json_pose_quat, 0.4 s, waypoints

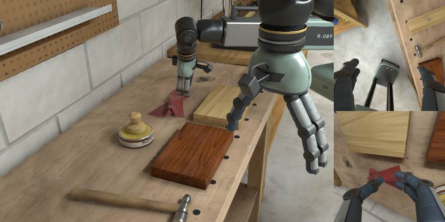R 561 -395 123, -15 -39 -91, 61 69 -40, 24, tips 0 -21 145, 12 20 147, -12 20 147. L 680 234 316, 0 0 -100, 37 -93 0, 126, tips 0 75 145, 12 -74 147, -12 -74 147. Camera 969 612 615, -28 -84 -47, -94 34 -5
{"right": {"position": [0.561, -0.395, 0.123], "rotation": [0.002, -0.332, -0.918, 0.216], "gripper": 0.024, "thumb": [0.000, -0.021, 0.145], "index": [0.012, 0.020, 0.147], "middle": [-0.012, 0.020, 0.147]}, "left": {"position": [0.680, 0.234, 0.316], "rotation": [0.001, 0.982, 0.190, 0.000], "gripper": 0.126, "thumb": [0.000, 0.075, 0.145], "index": [0.012, -0.074, 0.147], "middle": [-0.012, -0.074, 0.147]}}

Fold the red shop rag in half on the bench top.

{"right": {"position": [0.553, -0.423, 0.113], "rotation": [-0.063, -0.503, -0.856, 0.098], "gripper": 0.028, "thumb": [0.000, -0.023, 0.145], "index": [0.012, 0.022, 0.147], "middle": [-0.012, 0.022, 0.147]}}
